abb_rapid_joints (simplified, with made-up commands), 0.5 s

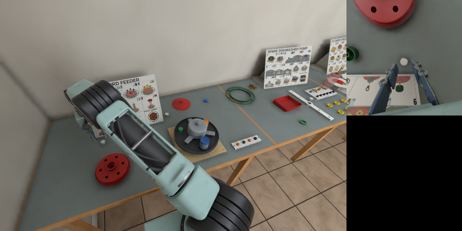R joints -35 64 -10 56 10 61 10, 591 339 69, -1 0 -100, -27 96 0, 39. Torso joints 439. Base. Camera -3 110 728, 67 -22 -71, -31 -95 0
MoveAbsJ [-35.5,63.9,-9.8,56.3,10.4,61.0,10.2], v10, fine, tool0;
g_MoveTo 38.9;
Set_torso [439.1];
Set_base [0.0,0.0,0.0];

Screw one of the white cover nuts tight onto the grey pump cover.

MoveAbsJ [-36.4,64.8,-11.3,56.3,11.5,60.3,16.4], v20, fine, tool0;
